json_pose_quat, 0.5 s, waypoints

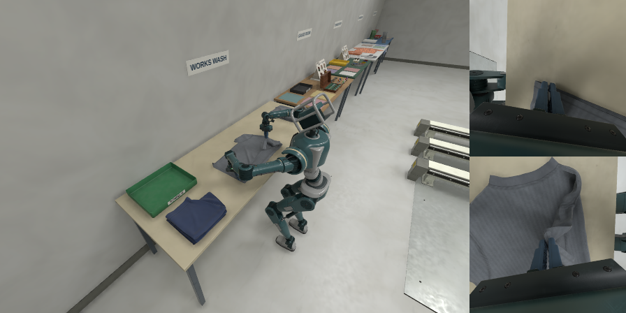R 469 -188 111, -13 0 -99, -99 6 13, 6. L 382 342 39, -43 0 -90, 90 0 -43, 4. Base. Camera -268 1188 1110, 49 -61 -62, -78 -62 -2
{"right": {"position": [0.469, -0.188, 0.111], "rotation": [0.047, 0.685, -0.726, -0.043], "gripper": 0.006}, "left": {"position": [0.382, 0.342, 0.039], "rotation": [0.156, -0.691, -0.689, 0.153], "gripper": 0.004}, "base": [0.000, 0.000, 0.000]}

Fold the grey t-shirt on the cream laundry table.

{"right": {"position": [0.498, -0.187, 0.085], "rotation": [0.099, 0.738, -0.658, -0.111], "gripper": 0.007}, "left": {"gripper": 0.006}}
